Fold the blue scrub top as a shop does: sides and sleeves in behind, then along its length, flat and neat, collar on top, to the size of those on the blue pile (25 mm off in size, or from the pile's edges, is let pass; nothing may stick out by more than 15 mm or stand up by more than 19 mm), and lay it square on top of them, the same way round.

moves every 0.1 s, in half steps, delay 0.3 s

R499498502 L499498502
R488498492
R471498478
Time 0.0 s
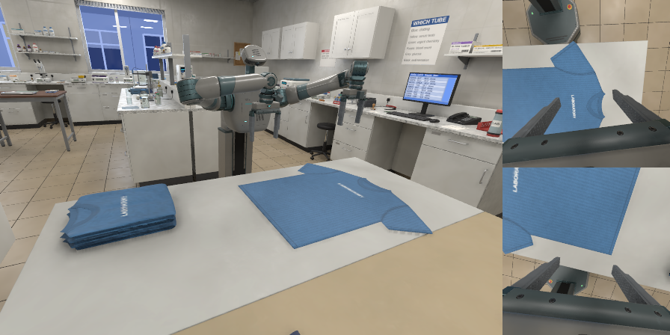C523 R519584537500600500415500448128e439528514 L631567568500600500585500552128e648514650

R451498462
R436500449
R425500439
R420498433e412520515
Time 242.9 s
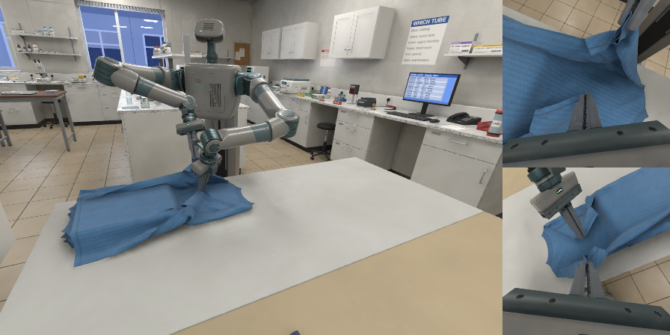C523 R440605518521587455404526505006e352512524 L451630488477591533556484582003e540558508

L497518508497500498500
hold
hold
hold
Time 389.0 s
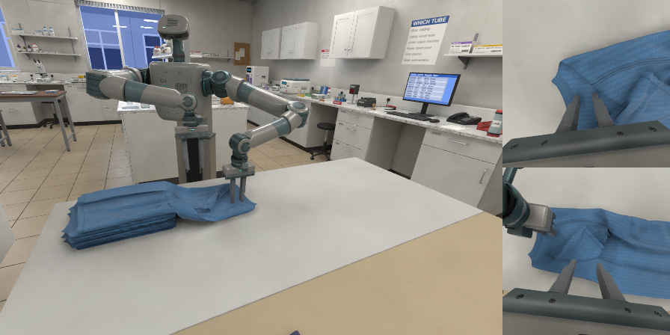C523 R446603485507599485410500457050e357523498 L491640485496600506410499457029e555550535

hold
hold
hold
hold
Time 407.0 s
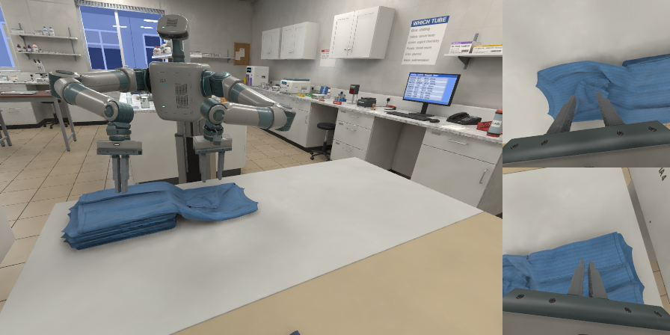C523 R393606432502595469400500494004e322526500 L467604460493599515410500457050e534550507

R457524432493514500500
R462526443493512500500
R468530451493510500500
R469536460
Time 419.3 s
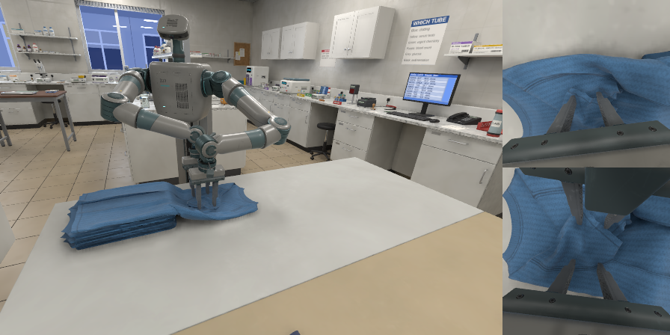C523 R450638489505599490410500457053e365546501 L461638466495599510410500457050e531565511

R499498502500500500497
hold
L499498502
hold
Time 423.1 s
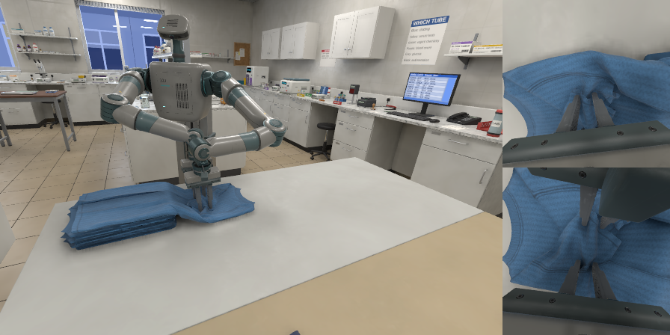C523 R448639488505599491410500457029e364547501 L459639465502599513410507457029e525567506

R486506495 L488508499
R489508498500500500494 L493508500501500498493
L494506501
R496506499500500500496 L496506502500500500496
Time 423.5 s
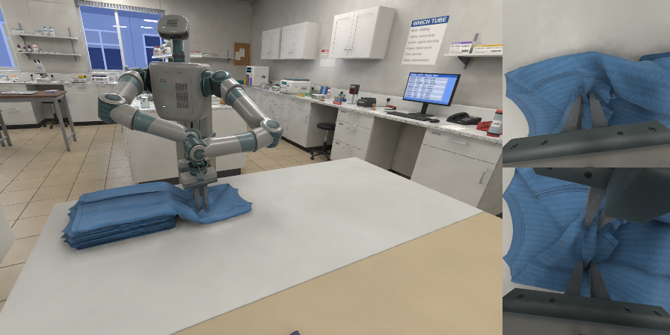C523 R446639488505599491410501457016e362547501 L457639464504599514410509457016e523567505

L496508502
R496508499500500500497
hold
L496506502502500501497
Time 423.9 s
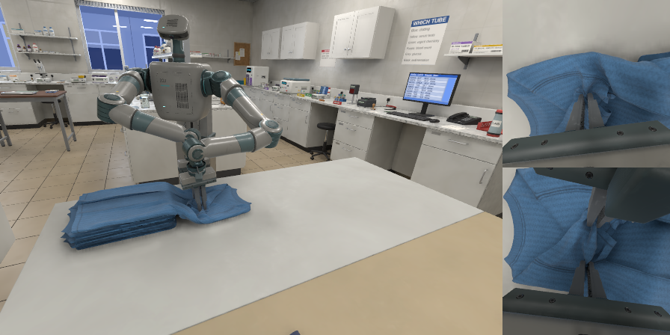C523 R445639487505599491410501457008e361547500 L456639464504599514410510457008e522567504

hold
hold
hold
R496500499499500502500 L498500503
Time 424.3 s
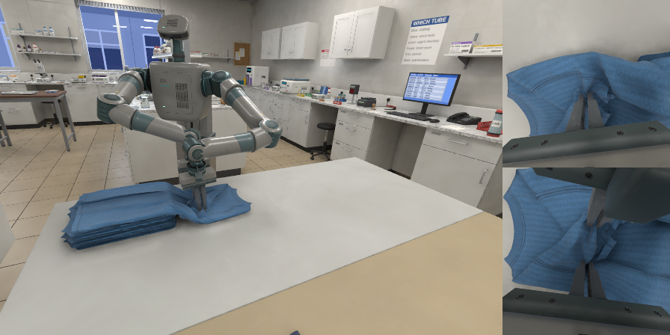C523 R445639487505599491410501457007e361547500 L456639464504599514410510457008e522567504

R494490501 L498490503499500502500
R493478500497500501500 L496480502499500504500
R493466503 L495468504
R493456503496500499500 L495458504499500504500
R491452503 L493452503
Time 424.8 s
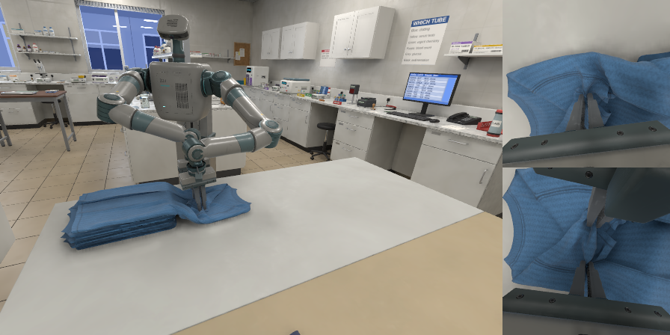C523 R445639487505599491410500457007e361546500 L456639463504599514410509457008e522567504

R489448502 L492448502501500503500
R487448501 L489446502
R488446499 L487446501
R487448501 L487448501
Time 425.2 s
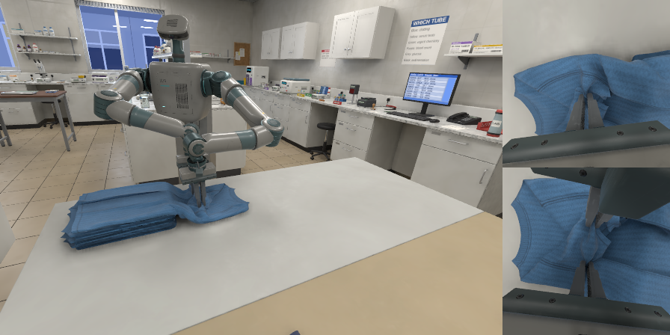C523 R444632487505599489410499457007e359541499 L456632464501599514410507457008e524564504

R486448500 L484450499
R486452500 L484452499
R486460500 L486458500
R488466499 L488464499
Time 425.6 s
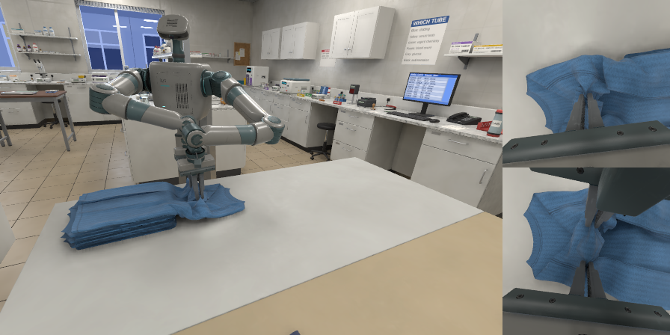C523 R442625487505599489410500457007e357537498 L454625463501599514410507457008e523562503

R492478502
L494488501
hold
hold
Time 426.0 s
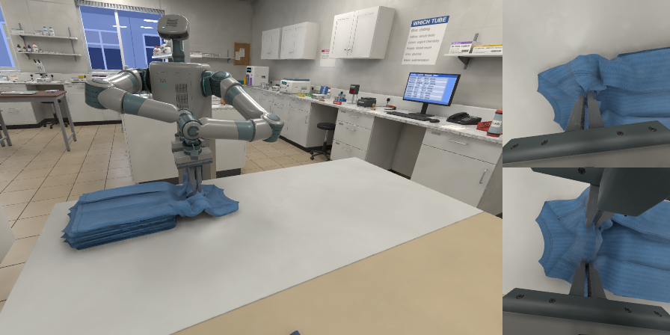C523 R440618486505599489410500457007e354532498 L452618463501599514410507457008e522559500

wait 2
R494492501 L496492502
R493486500 L493486503
R490480500 L490480500e494488491
R488476499 L488476499e495476487
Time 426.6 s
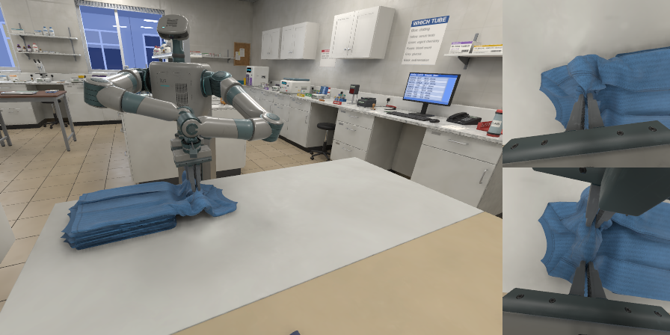C523 R440617486505599489410499457007e354531498 L451617463501599514410507457008e521559500

R487474498 L487472498e491474484
R486472500 L485470497e488472482
R484470499 L482468498e488470482
R481468496 L481468496e485468480
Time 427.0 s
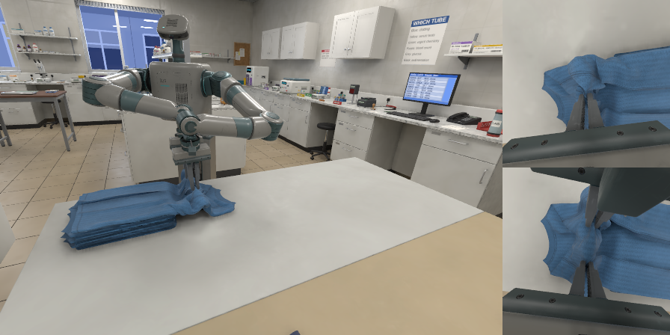C523 R439614486505599489410499457007e352529497 L450614463501599514410507457008e521556498

R477468494 L477468494e483464479
R476466493 L476466493e480470479
R473466494 L474464492e476476479
R473464494 L471462493e476476479
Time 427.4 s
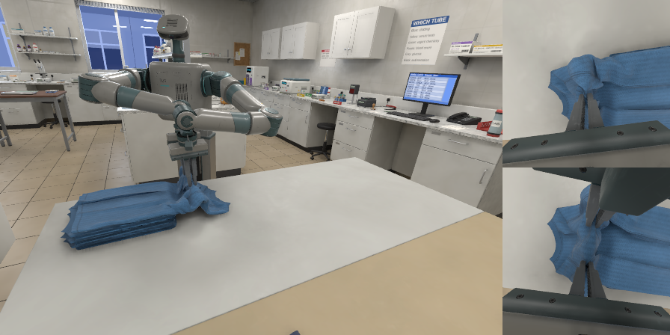C523 R436609485505599489410500457007e349526497 L448609462501599514410507457008e519551495

R468462490 L468462490e472468476
R466460489 L463462490e469462474
R462462489 L462462489e465464474
R460468487 L462466489e464472475
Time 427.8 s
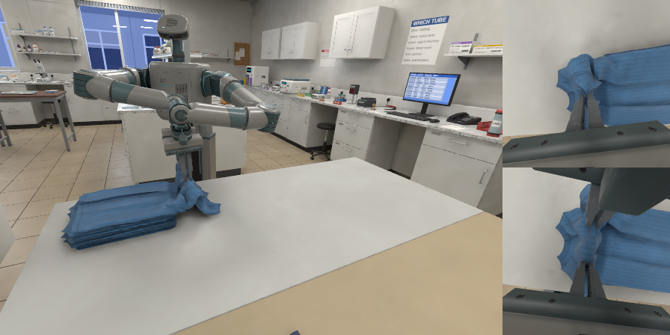C523 R432604484505599489410500457007e345522497 L443604460501599514410507457008e515546492

R460476487 L460474487
R459484486501498498500 L461482486
R459490486502498497500 L460490487499502497500e454482476
R459494486502500494500 L459494486501502496500e452470475
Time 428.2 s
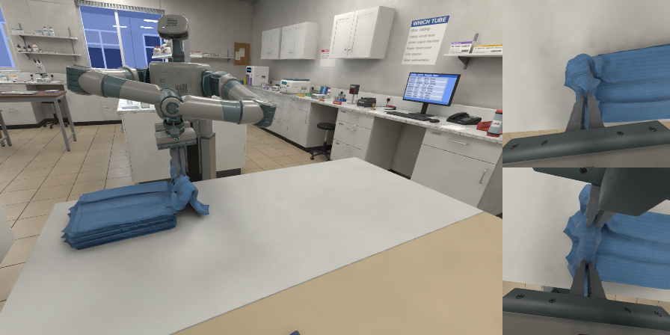C523 R426598481505599489410500457007e338519497 L437598458501599514410507457008e510541488

R459498486502500494500 L457496485502500494500
R459498486502500494500 L459498486502500494500
R460498487503500495500 L459498486502500494500
R460498487503500495500 L463498487502500494500
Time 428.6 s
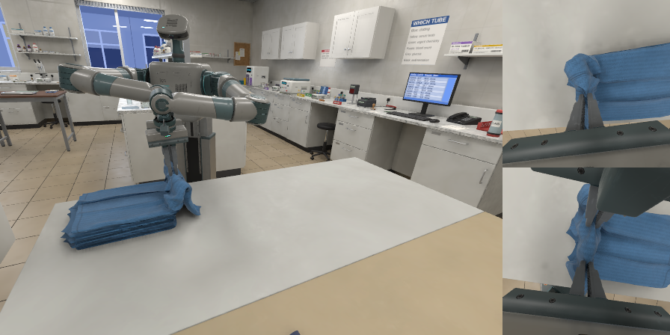C523 R420597479507599490410502457007e331519498 L431597455502599515410508458008e503537485

R463498487503500495500 L463498487502500494500
R465498488502500494500 L465498488
R466500489 L466500489501500496500
R468504490501500496500 L468504490501500496500e450490485
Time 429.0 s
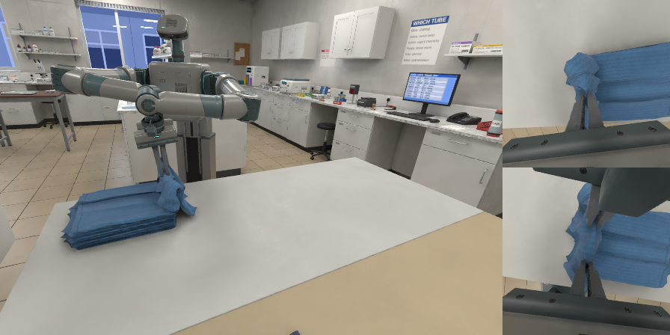C523 R413597476510599491410505457007e323520499 L425597453506599516410512458008e495536482

R471510490502500497500 L470508491502500494500e453484487
R472514491502500497500 L471512490e453484487
R474516492502500497500 L475514490502500497500e456494490
R477516491501500496500 L477514491e464500492
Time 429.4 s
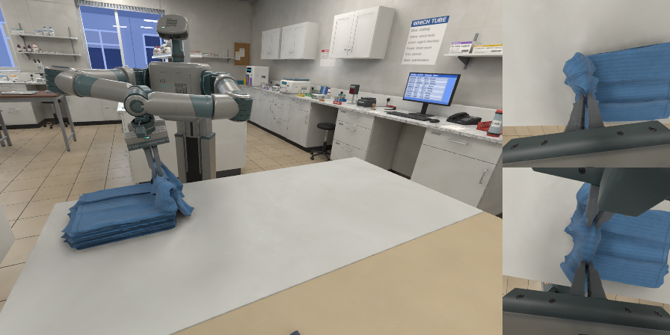C523 R408598474512599492410508457007e317522501 L419598450508598517411515458008e488535479

R478516493 L480516494501500498500
R480516494501500496500 L482516495499500497500
R482512495 L483514496501500496500
R486512495 L485512497
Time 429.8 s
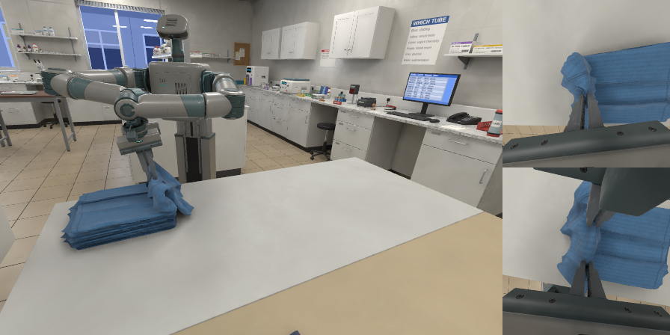C523 R404600472514599493410510457007e313524502 L415600448510598518411517458008e482534478

hold
L496502499
hold
hold
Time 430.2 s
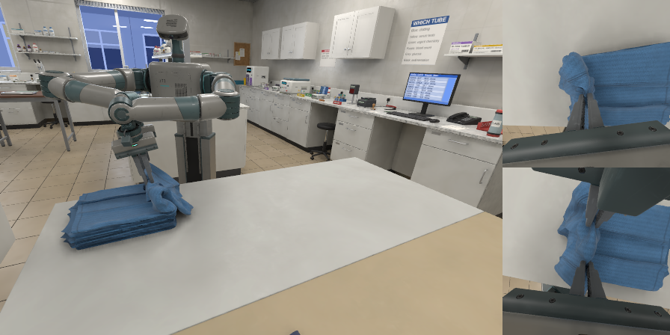C523 R401603471516599494410512457007e311526503 L413603447512597519411519458008e478535478

hold
hold
R493500500501500498500 L494502501501500498500
R489504498502500497500 L489504498
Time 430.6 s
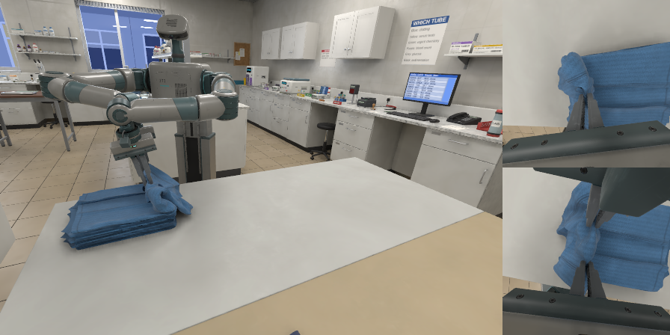C523 R401603471516599494410512457007e311526503 L412603447512598519411519458008e478535478

R483508496 L483508496502500497500
R480512494503500495500 L480512494502500497500
R477516491502500494500 L478516493502500494500
R477520491502500494500 L477520491502500494500
R476522493502500494500 L475522490502500494500
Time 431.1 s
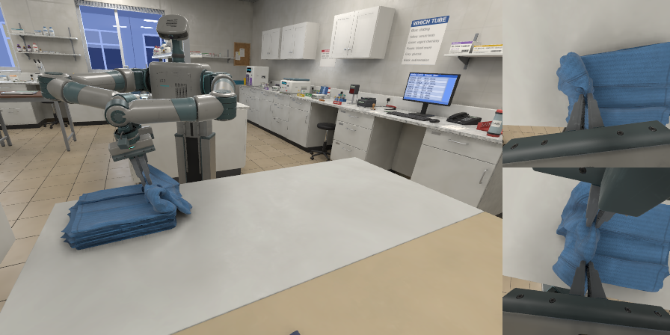C523 R400604470517598495411513457007e309528504 L411604446513597520412520458008e474535477

R476524493503500495500 L475524490502500494500
R477524491503500495500 L477526491502500494500
R478526493503500495500 L478526493
R480526494 L483526493501500496500
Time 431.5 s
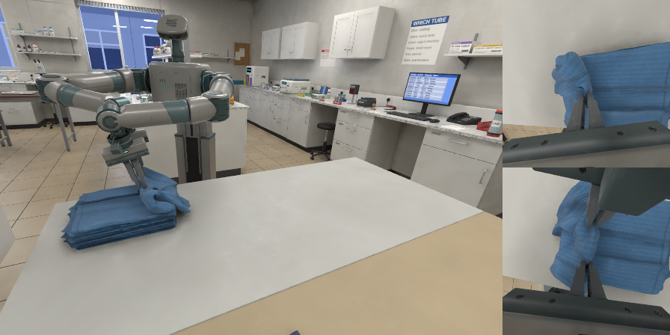C523 R396607468520598496411516458007e305531505 L407607445515597521412523458008e469537477

R485526494501500496500 L485526494
R486522495 L488522497502500497500
R488520497 L489518498
R492512497501500498500 L494512498
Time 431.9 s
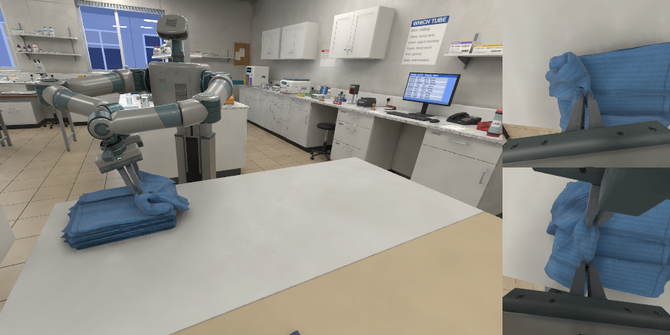C523 R392612467523597498411520458007e302535507 L403612443518596522413526458008e460539477

L497506501
hold
hold
hold
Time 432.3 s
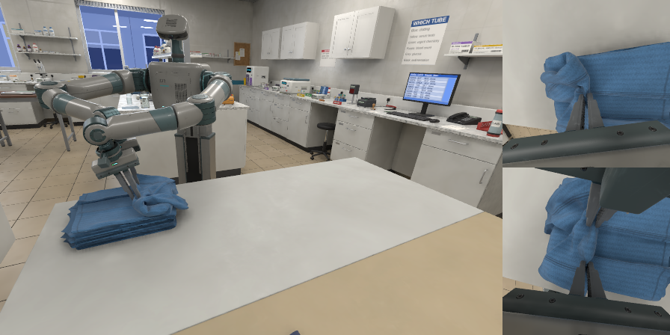C523 R390616466524597498412521458007e300537508 L402616442519595523413528459008e457541478

hold
R501498503
R502498504 L503498502
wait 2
R502498501
hold
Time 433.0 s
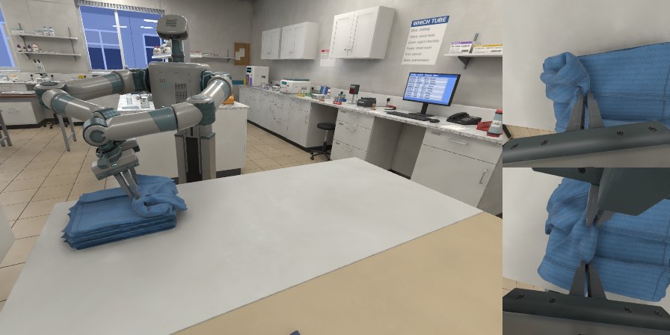C523 R390616466524597498412521458007e301537508 L402616442519595523413527459008e457541478

hold
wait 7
R501502503500500500525 L501500503500500500524
R501504503 L501504503
R499506502 L499506502
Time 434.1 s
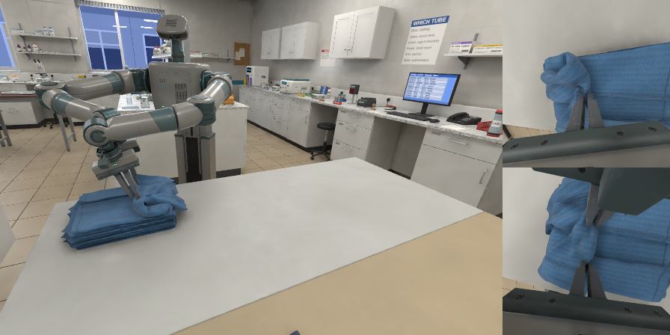C523 R391616466524597498412521458007e301537508 L402616442519595523413527459008e457541478

R499506502 L498506503
R499506502 L498504503498502499500
R499504502 L499504502
R497502501 L497500501
